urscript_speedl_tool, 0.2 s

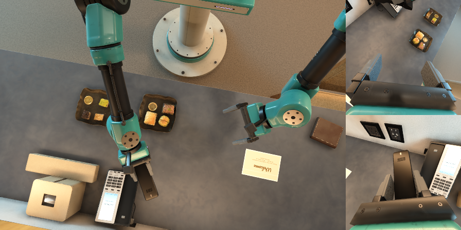R -100 886 -88, 30 52 -80, -94 -1 -35, 46. L 198 812 66, -73 65 -20, -27 -1 96, 94. Camera 1058, 0 99 12, 100 0 0

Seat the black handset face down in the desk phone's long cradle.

speedl(in_tool([0.003, 0.052, 0.027, -0.66, 0.15, 0.21]), a=5) # right
rq_move(163) # right
speedl(in_tool([-0.001, 0.001, -0.002, 0.00, 0.00, 0.00]), a=5) # left
rq_move(0) # left
